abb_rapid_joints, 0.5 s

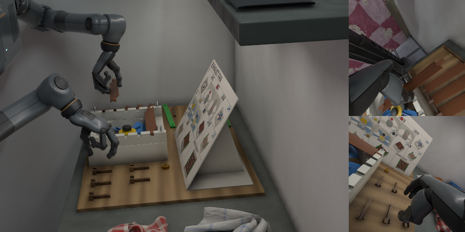R joints -9 38 -57 131 -25 -86 79, 355 -124 122, 1 -2 -100, 96 -28 1, 45, tips 17 16 123, 26 77 125, 6 77 124, -13 41 66. L joints 9 67 -27 134 75 -101 -124, 386 277 190, 39 0 -92, 92 3 39, 28, tips 17 -25 123, 25 -69 124, 6 -71 124, -14 -42 57. Torso joints 788. Base. Camera 496 -1497 741, 5 93 -36, 100 -8 -5
T_ROB_R: MoveAbsJ [-8.7,38.4,-57.0,130.5,-24.7,-85.7,78.5], vmax, fine, tool0;
T_ROB_R: g_MoveTo 44.5;
T_ROB_R: Set_thumb [16.6,16.2,123.2];
T_ROB_R: Set_index [26.3,77.2,124.8];
T_ROB_R: Set_middle [5.6,77.2,124.4];
T_ROB_R: Set_ring [-13.1,40.5,66.3];
T_ROB_L: MoveAbsJ [9.4,67.2,-26.8,133.7,74.6,-101.5,-123.9], vmax, fine, tool0;
T_ROB_L: g_MoveTo 28.1;
T_ROB_L: Set_thumb [17.2,-25.1,122.9];
T_ROB_L: Set_index [25.5,-68.6,124.1];
T_ROB_L: Set_middle [5.6,-70.8,124.5];
T_ROB_L: Set_ring [-13.5,-42.4,56.9];
Set_torso [788.4];
Set_base [0.0,0.0,0.0];

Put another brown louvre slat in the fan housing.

T_ROB_R: MoveAbsJ [-8.7,38.4,-57.0,130.6,-24.7,-85.7,78.5], vmax, fine, tool0;
T_ROB_R: g_MoveTo 44.8;
T_ROB_R: Set_thumb [16.7,16.1,123.2];
T_ROB_R: Set_index [26.5,78.0,124.0];
T_ROB_R: Set_middle [5.6,77.4,124.2];
T_ROB_R: Set_ring [-13.2,40.5,66.4];
T_ROB_L: MoveAbsJ [36.3,51.2,-50.4,118.2,76.4,-100.5,-114.0], vmax, fine, tool0;
T_ROB_L: g_MoveTo 13.5;
T_ROB_L: Set_thumb [17.2,-31.0,122.0];
T_ROB_L: Set_index [25.5,-65.9,123.5];
T_ROB_L: Set_middle [5.6,-65.1,122.6];
T_ROB_L: Set_ring [-13.3,-41.6,57.3];
